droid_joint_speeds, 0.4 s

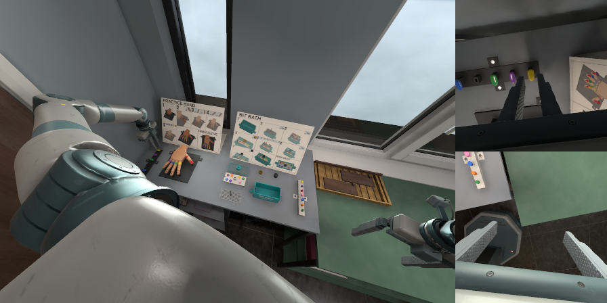R joints 61 64 -74 130 -107 90 -116, 445 -320 244, 1 0 -100, 0 -100 0, 128. L joints 25 81 -65 66 100 -51 89, 363 780 60, 0 -1 -100, 94 35 0, 24. Torso joints 898. Base. Head 35 52. Camera 115 45 816, 50 35 -79, 58 -82 0

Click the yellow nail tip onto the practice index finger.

[0.00, 0.00, 0.00, 0.00, 0.00, 0.00, 0.00, 0.00, -0.02, -0.08, 0.01, -0.11, 0.01, 0.02, -0.06, 0.81, 0.000, 0.000, 0.000, 0.000, 0.00, 0.00]
